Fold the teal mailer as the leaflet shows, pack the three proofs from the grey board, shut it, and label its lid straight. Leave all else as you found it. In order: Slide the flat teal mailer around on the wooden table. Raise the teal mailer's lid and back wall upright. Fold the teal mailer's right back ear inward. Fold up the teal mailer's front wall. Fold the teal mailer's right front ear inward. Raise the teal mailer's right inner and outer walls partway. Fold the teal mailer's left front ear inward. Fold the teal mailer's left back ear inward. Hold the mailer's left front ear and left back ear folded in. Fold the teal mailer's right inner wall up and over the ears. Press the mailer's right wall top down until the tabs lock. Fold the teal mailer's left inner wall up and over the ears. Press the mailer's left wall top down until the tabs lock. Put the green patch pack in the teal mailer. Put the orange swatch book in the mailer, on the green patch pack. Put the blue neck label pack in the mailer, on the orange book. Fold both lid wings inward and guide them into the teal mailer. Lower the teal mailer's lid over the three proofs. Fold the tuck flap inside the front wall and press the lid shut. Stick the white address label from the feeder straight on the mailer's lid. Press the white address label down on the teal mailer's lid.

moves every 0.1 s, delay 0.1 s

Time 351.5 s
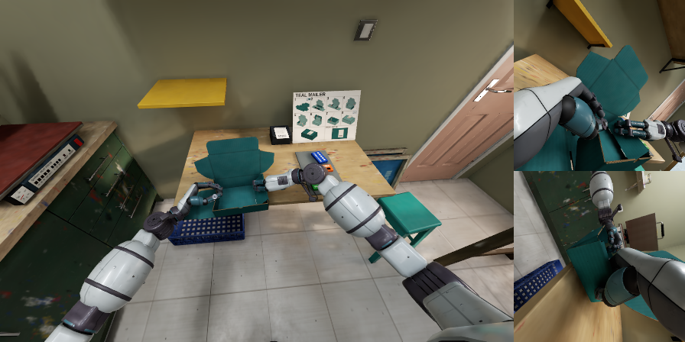C547 R509659375466575557407481470029t523558650i529612656m506602654e616632266 L456651359596518519515523404002t528450651i530426654m507430653e379639215 E496547

R491497498500504495500t500501499
R490498498500504495500
R490498499500504495500
R490498499500504495500t500507497
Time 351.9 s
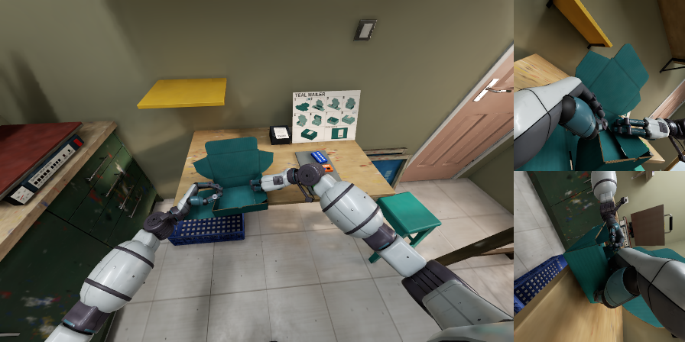C547 R507658375476577559404488476037t523551652i529614655m505603654e615632267 L456652359596518519515523404002t528450651i530426654m507430653e379639215 E496547

R489498498500504496500t501510497m500499500
R489499497500504496500t501513496i500499500m500498500
R490498498500504496500t501514496
Rt501514495m500498500 L498510500499500499500
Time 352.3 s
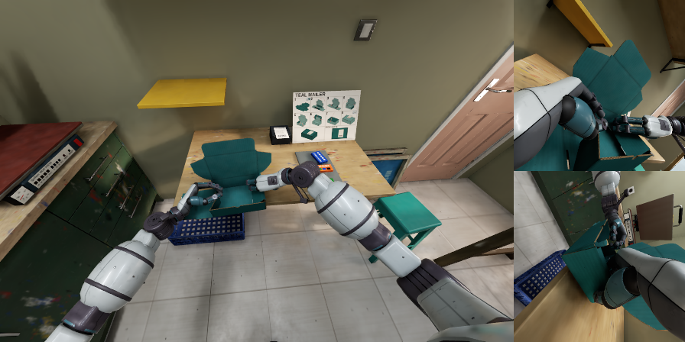C547 R505657374484578560402494482037t522551652i529614655m505602654e613633268 L456652359596518520515523404004t528451652i530426654m507428654e379639215 E496547

R496499500500501499500t501514495i500498500m500498500 Lm498499500
Rm500497500 Lt499502500
Rt501512495
R497502500t501512495i500499501m500496500
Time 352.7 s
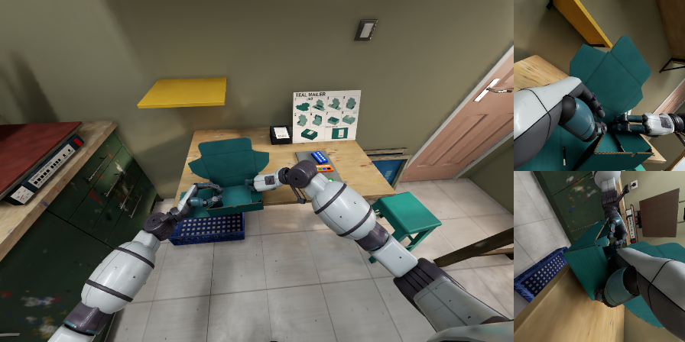C547 R504656373488578561401497484032t523556651i529613655m505602654e611634268 L456652359596518520515524404012t522457653i530426654m507425655e380640214 E496547

hold
Ri500501500 Lt500498500i500501500m499501500
Rt501509496i500500499m500496500 Lt500497499m499502499
Ri500499500 Lt500491498i500508499m499508499
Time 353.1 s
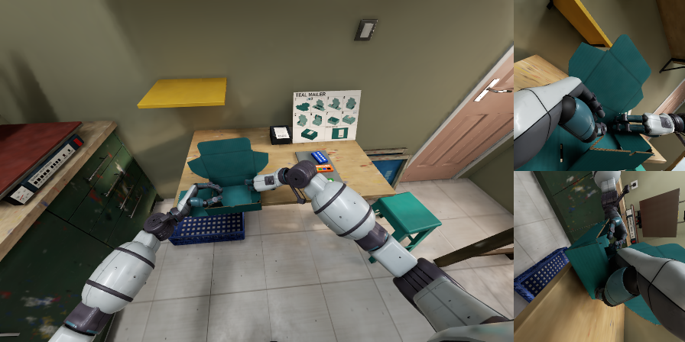C547 R504656373488578561401497484028t523559650i529612656m505602654e611634268 L456653359596518520515524404013t522458653i530426654m507424655e381640214 E496547

Ri500498500m500496499 L500507501499500499500t502482494i500514496m499511497
Rt501508496i500498500 L500507502501500499500t503472489i499520492m499514495
Ri500497500m500496499 L500508502502500499500t504473488i499518492m500511495
L500508502502500499500t503479490i499516493m500506497
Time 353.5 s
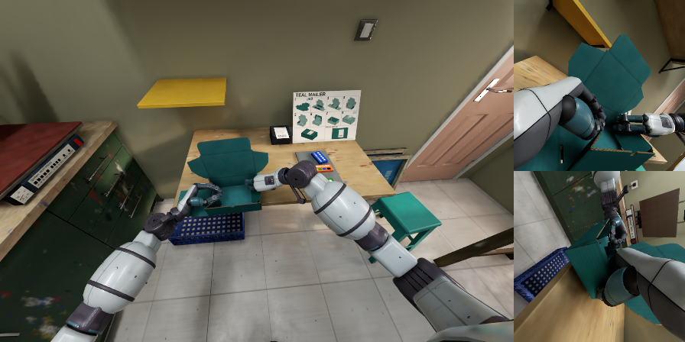C547 R504656373488578561401497484026t523559650i529610656m505601654e611634268 L456653359596518521516526405000t522446650i530434653m507434652e382641214 E496547

Rt500507497i500498500 L499508502501500500500t504482492i500515494m500504499
L500507502501501499500t503487495i500513495m499502500
Rt500506498 Lt502491497i500510496m499501500
Rt500505498 Lt501495499i499507498m499499501
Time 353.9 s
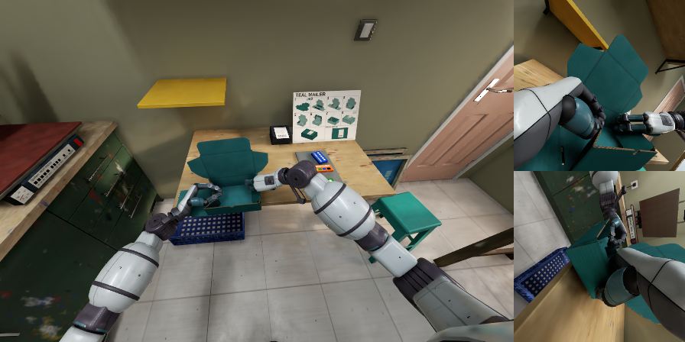C547 R504656373488578561401497484024t523560649i529609656m505600654e611634268 L456654360596518521515530406000t521445649i530433653m507436652e386644214 E496547

Lt501498500i499504499m499498501
Lt501500500i499502499m499497501
Rt500505498 Lt501502501i500501500m499497501
Rt500504498 Lt501503501i500500499m499497501
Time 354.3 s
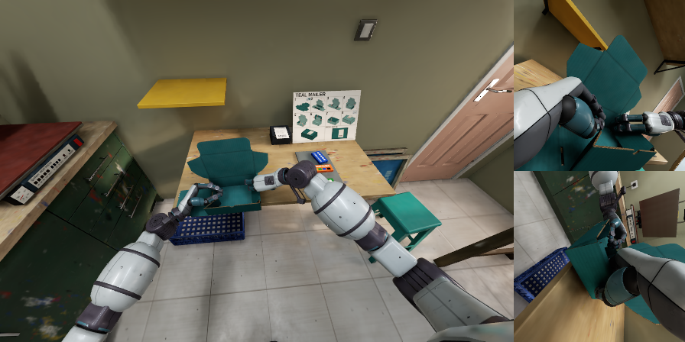C547 R504656373488578561401497484024t523559650i529608656m505600654e611634268 L456654360596517521515531406000t521447651i530433654m507435653e387644214 E496547

Rm499497500 Lt501503501i500499500
Lt500503501
Rt500503499 Lt500503501
Rm500498500
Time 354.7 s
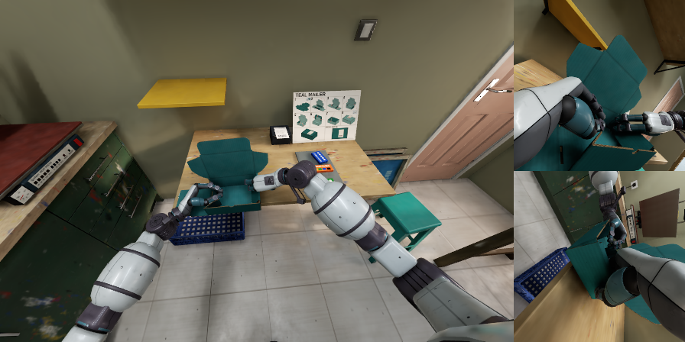C547 R503656373488578561401497484024t523559649i529608656m505600654e611634268 L456654360596517521515531406000t521449652i530432654m507432654e387644214 E496547

Rm501498499
Rt499503499m501499499
hold
R500501501 L497501501
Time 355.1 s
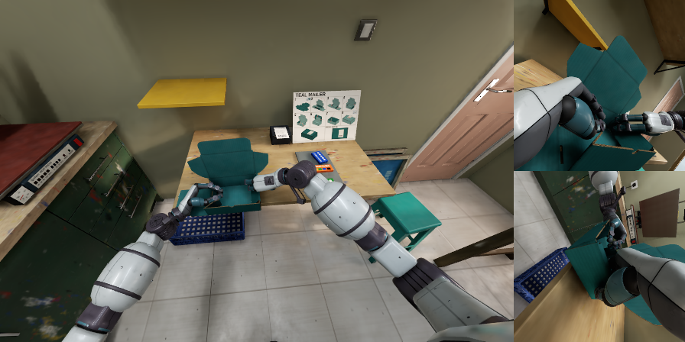C547 R503656373488578561401497484025t523559650i529608656m505599654e611634268 L456654360596517521515531406000t521451652i529432654m507432654e387644214 E496547

R501501501t500502499 L495490500e486491500
R504502500i501498500m500500501 L491484500497500500500e477485501
R507503500500499501500m500499501 L487483499495501500500e471481502
R509505500499499502500t500501499i501497500 L483491498492501500500t500503501i500498501m500499501e466476504
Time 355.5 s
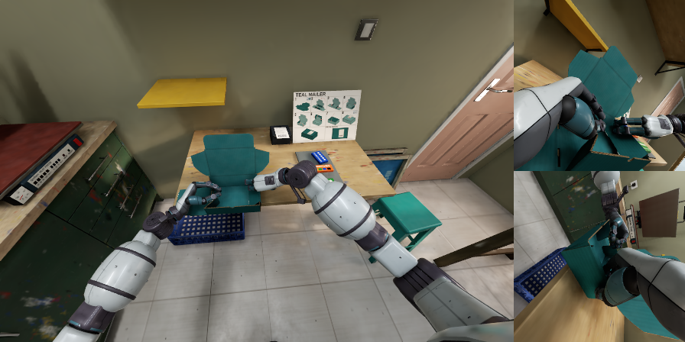C547 R504656373488578561401497484024t523559650i529609655m505599654e612634267 L454650360596517521515529406000t521452652i529432654m506431654e382641214 E496547

R511506501499499502500m500498500 L479497499489501501500e461470506
R512507502500499502500t500499500i500497500 L480505500488502502500
R513508502500499502500t500498501m500498500 L483514500488502501500
R513508502i500497500 L487521500488502501500
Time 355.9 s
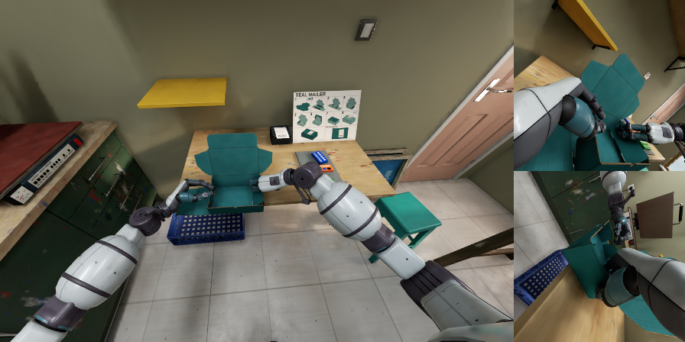C547 R508658373484578560402493483023t523560649i529608655m505598654e615632266 L446648359596521516513516402004t521454653i529430655m506430655e367629217 E496547

R513508501500500501500 L489524501489502502500
R510507501500500501500m500497499 L492522500492501502500
R505504501 L496511501t495502500
Rm501497499 Lt498501500
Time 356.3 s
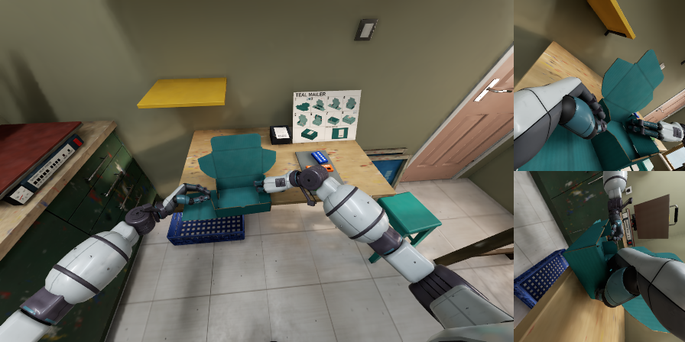C547 R512660374482578560402491482025t522557650i529607655m505598654e619631263 L441656359597524511511501401003t524453653i529430655m506430655e361623220 E496547

R501502501
Rt501501500i500500501 Lt501500500
Rm501496500
hold
L501500499
Ri500500499 L501499498
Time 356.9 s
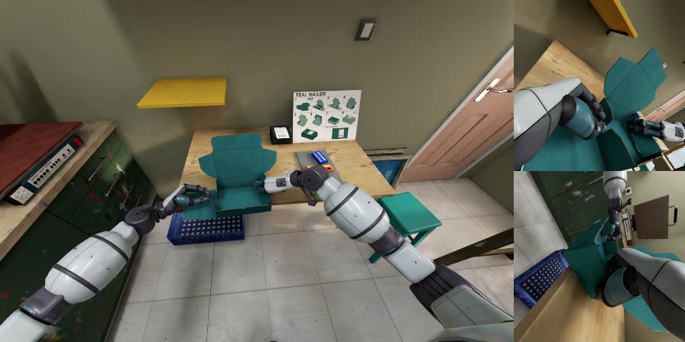C547 R513660374481577561402490482025t523557651i529607656m506597654e619631263 L441657359596524510511500401004t521455653i529430655m506430655e361623220 E496547

Ri500501499
Rt500502499 L501500500
Rm500496499
Ri500499500
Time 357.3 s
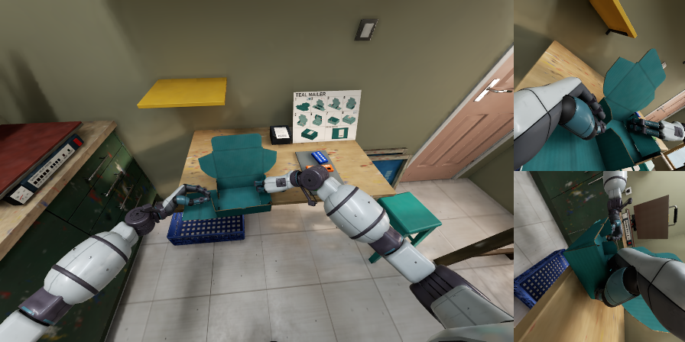C547 R513660374481577561402490482025t523557651i529608655m506597654e619631263 L441657358596524511511500401004t521455653i529430655m506430655e361623220 E496547

Ri500498500m500495499
hold
Ri500498500
Rt501502499i500498500
Rt501503499m500495500
Ri500498500
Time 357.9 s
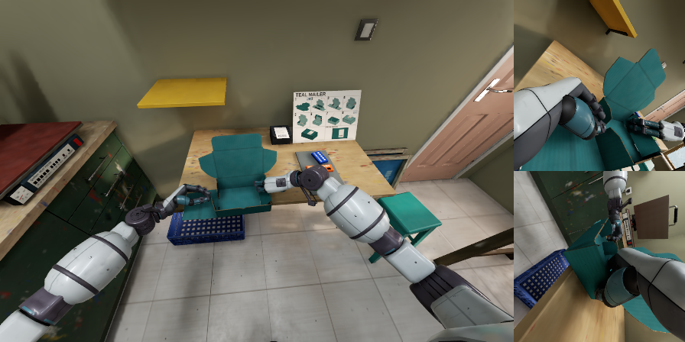C547 R513660374481577561402491482024t523557650i529606655m505597654e619631263 L441657358596524511511500401004t521455653i529430655m506430655e361623220 E496547

hold
Ri500498500
hold
Ri500498500
Rm501496499
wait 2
Rt501504498i500498500
hold
Rm501497500
hold
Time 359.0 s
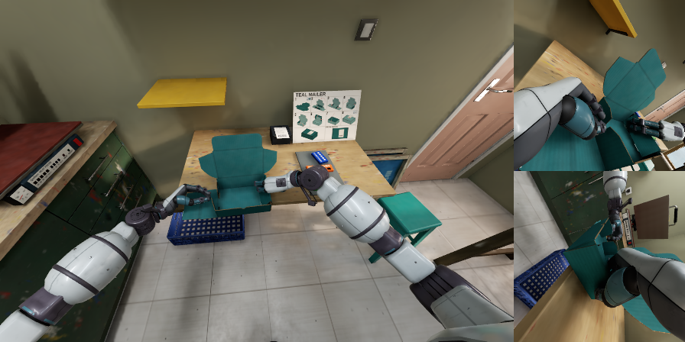C547 R513660374481577561402491482023t523557650i529605655m505596654e619631263 L441657358596524510511500401004t521455653i529430655m506430655e361623220 E496547

hold
Rt500504499
Rm500497499
hold
hold
Ri500498501
hold
Rm500497500
hold
hold
hold
Ri500497500
Ri501497499
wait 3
Rt501504499i500498500
hold
hold
Rt501504498
hold
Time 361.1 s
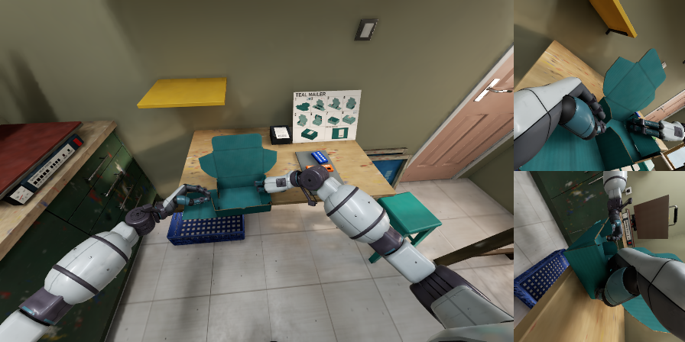C547 R513660374481577561402491482022t523558650i530604655m505597654e619631263 L441657358596524510511500401004t521455653i529430655m506430655e361623220 E496547

Ri499498500
hold
hold
hold
hold
hold
hold
Rt501503499
hold
Ri501498501
hold
Ri501498500
hold
hold
Ri500498500
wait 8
Ri499498499m501497499
hold
Ri499498500
hold
Ri500498501
Rt500503499
Rm500498500
Ri501499500
hold
hold
Rm500497500
Rt500502500
hold
hold
hold
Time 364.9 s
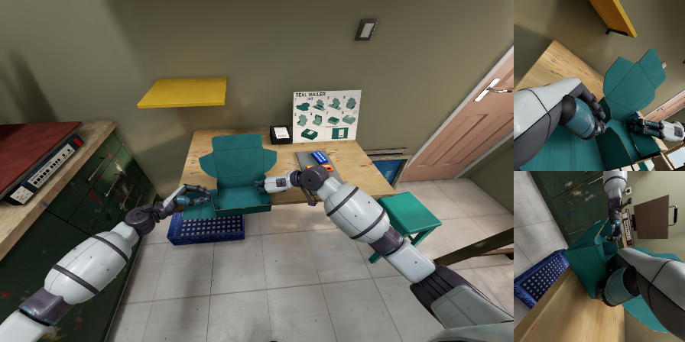C547 R513660374481577560402490482023t523557651i529604655m505597654e619631263 L441657358596524510511500401004t521455653i529430655m506430655e361623220 E496547

hold
hold
Rt501502499
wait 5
Rt500502499 Lt500503501i501495501m500499500
Lt499522504i501475502m500485502
Lt497550500i501438493m499453499
Lt500573485i500428483m500430489
Lt501565477i499442478m500432479
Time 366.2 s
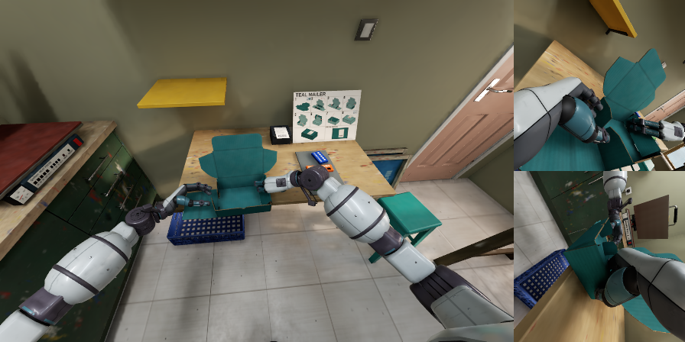C547 R513660374481577560402490482023t523557651i529604655m505597654e619631263 L441657358596524510511500401073t520487656i531388655m505400656e361623220 E496547

Lt501543477i499471483
Lt500518486m501483489
Lt500506494i500492494m500491493
Rm501498499 Lt500503497m500494495
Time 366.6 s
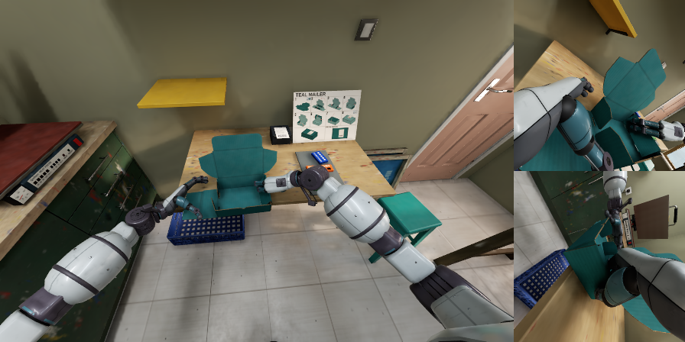C547 R513660374481577560402490482023t523557651i529604655m505596654e619631263 L441657358596524511511500401119t521543633i530345634m506346636e361623220 E496547

Li500496497m500495496
Lt500501498
hold
Ri501499499
hold
Rm500498500
Ri500499500
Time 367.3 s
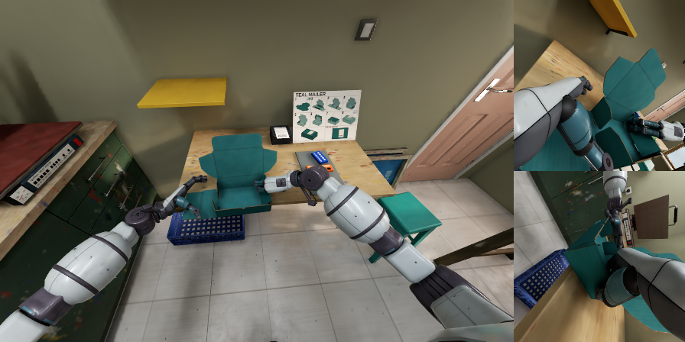C547 R513660374481577561402491482023t523557650i530605654m506597654e619631263 L441657358596524510511500401119t521545630i530340631m506340631e361623220 E496547

L501501500
L511504499500499500500
Ri500498501m500497500 L524508499500498500500e506506502
L529508499500497500500e507506504
Ri499498501 L524505501
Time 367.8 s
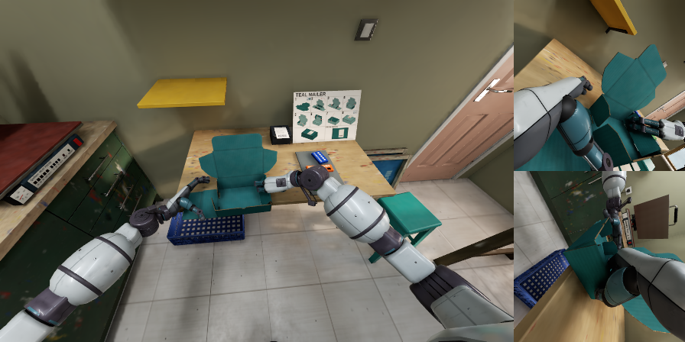C547 R513660374481577561402491482023t523557650i530605655m506597654e619631263 L446659358596524512512500401119t521545630i530340630m506340631e362624220 E496547

L519502502
L517501502
L511500502
hold
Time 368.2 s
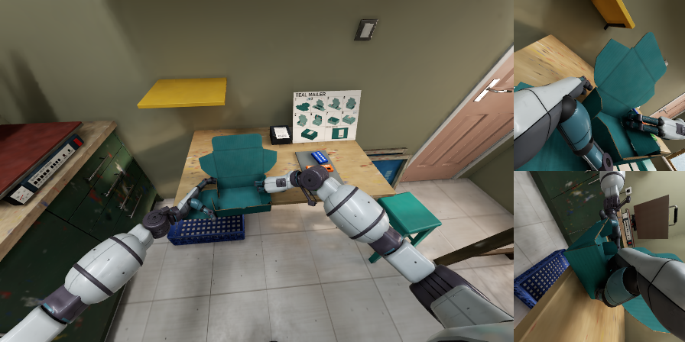C547 R513660374481577560402491482023t523557650i529604656m505596654e619631263 L455660359596524514514500401119t521545630i530340630m506340631e364626223 E496547

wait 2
Rt501502499i501499500m500498500
hold
Ri501499499
L499500500
hold
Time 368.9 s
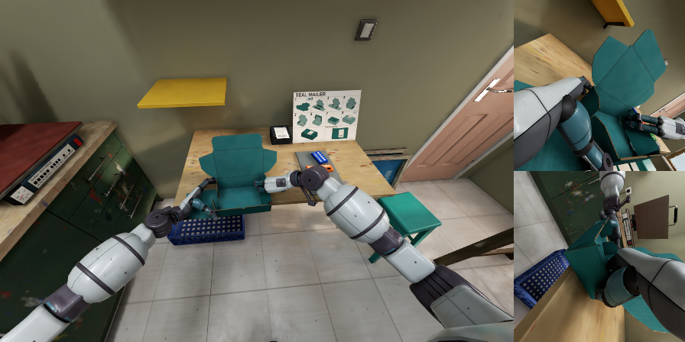C547 R513660374481577560402490482023t523557650i530604655m505597654e619631263 L456660359596525513514500401119t521545630i530340630m506340631e365626223 E496547

Ri500499500
hold
hold
hold
Rt501503499
Rm501498500
hold
Ri499499501
hold
hold
Ri500498500
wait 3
Rm500498499
hold
hold
Ri501499500m500498500
Ri501499499
hold
Lt500498502i500502502m500502502
L501500501t500494504i500505505m500505505
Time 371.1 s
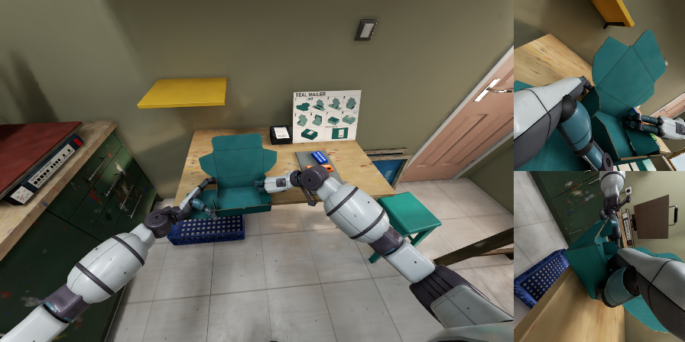C547 R513660374481577560402491482023t523557650i529605655m505597654e619631263 L456660359596525514514500401119t521545630i530340630m506340631e364626223 E496547

Lt500492509i500509508m500508508
L502500501t500489510i500505505m500510509
Ri500499501 Lt501495506i500499498m500511509
Rm500498500 L503500500t500496500i500504502m500501499
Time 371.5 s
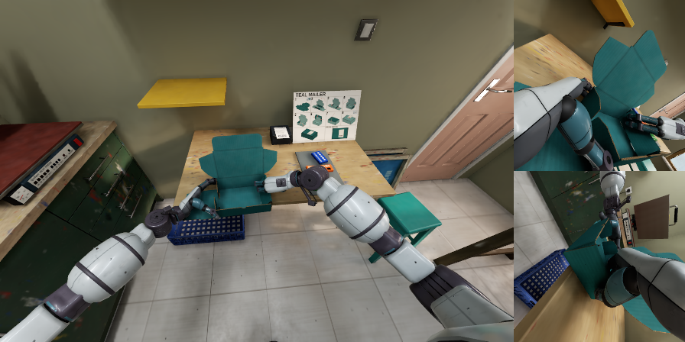C547 R513660374481577561402491482023t523557650i530604655m505596654e619631263 L456660359596525514514500401119t521538637i530345636m506347639e365626224 E496547

Lt500498499
L503500501t500496502i500506505m500498498
Li500504503
Rt501504499 Li500503502m500501501
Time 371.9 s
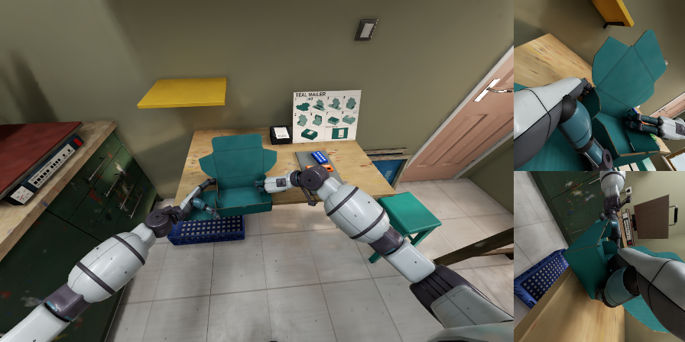C547 R513660374481577560402491482024t523556651i530604655m505596654e619631263 L457660359596525513514500401119t521537636i529347637m506349639e365626224 E496547

hold
hold
hold
Rt501505499
Ri499499500m500499500
hold
hold
Rt501504498i500500499
hold
hold
hold
Ri500500501m501499500
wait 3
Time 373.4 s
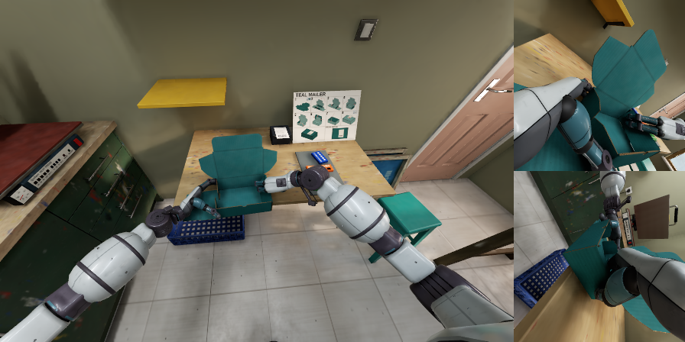C547 R513660374481577561402491482024t523557651i529605655m505597654e619631263 L457660360596524514514500401119t521536638i529348637m506350640e365626224 E496547

hold
hold
hold
hold
Rm500498500
hold
Rt502504498
hold
hold
hold
Rm500499499 Lt499498501i501503502
hold
hold
Rt501505498
Ri501500500m499498500
hold
Rt502505498
Rm500498500
Ri500499499
Rm501498500
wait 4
Ri500500501
hold
Rm500498501
hold
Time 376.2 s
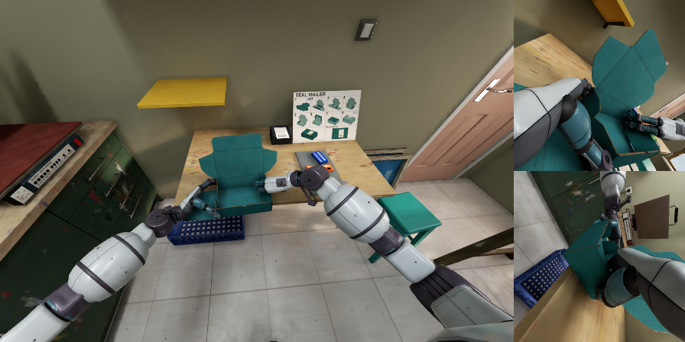C547 R513660374482577561402491482023t523557650i530605655m505597654e619631263 L457660360596524514514500401119t521536638i530348638m506350640e364626224 E496547

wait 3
Rm501498499
Rt502506499
hold
hold
Rm500498499 Lt501497502
Rt502505498
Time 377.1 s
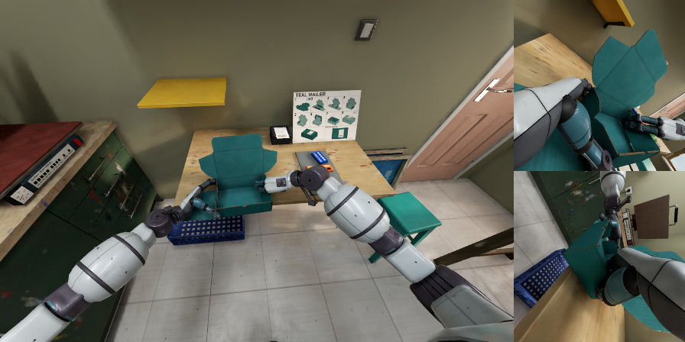C547 R513660374482577561402491482023t523558651i530605656m506597654e619631263 L457660360596524514514500401119t521536638i530348638m506350640e364626224 E496547

Li500502501
Rt502504498
hold
Rm499498500
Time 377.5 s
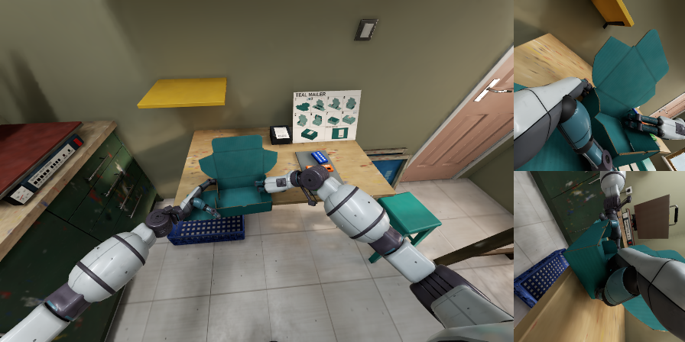C547 R513660374482577560402491482023t523557651i530605656m506597654e619631263 L457660359596525513514500401119t521536638i530349638m506350640e365626224 E496547

hold
Rt501504498
Rm500497499
hold
hold
hold
hold
hold
Rm501498500
hold
hold
hold
Rt502504499
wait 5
Rt502504498
Rm500498500
hold
hold
hold
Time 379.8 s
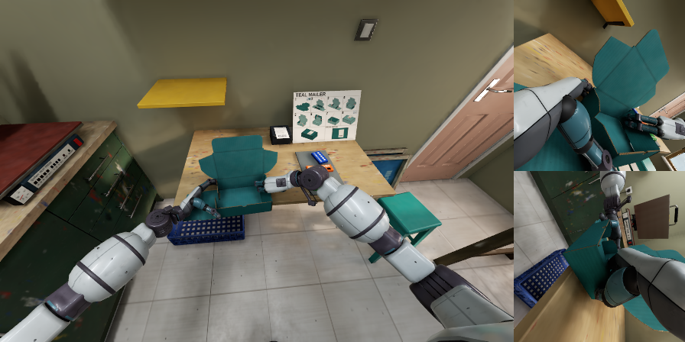C547 R513660374482578560402491482023t523557651i530605656m506597654e619631263 L457660359596525513514500401119t521535638i530349638m506350640e365626224 E496547

hold
Rt502505499
R500500500
Lt500497502
Rt502505498
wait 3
Rm499497499
hold
Rt501504498
hold
